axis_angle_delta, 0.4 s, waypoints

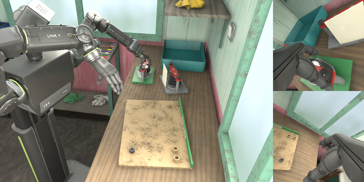R 425 8 416, 0 0 -100, 100 0 0, 81, tips 13 -10 103, 18 89 104, 3 90 105, -11 90 102, -24 88 86. L 256 686 124, 0 0 -100, -37 -93 0, 80, tips 12 7 104, 20 -86 105, 5 -85 105, -8 -34 56, -18 -33 50. Base. Camera 836 -567 883, -38 73 -57, 89 46 0

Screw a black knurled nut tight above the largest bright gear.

right position: -0.1 0.0 0.0
left position: -0.1 -0.3 0.1; rotation: -0.06 0.01 1.00 2.5; gripper: 7.0; thumb: 0.0 -0.7 0.0; index: 0.0 0.7 0.0; middle: 0.0 0.8 0.0; ring: 0.0 0.0 0.0; little: 0.0 0.0 0.0
base: 0.0 0.0 0.0
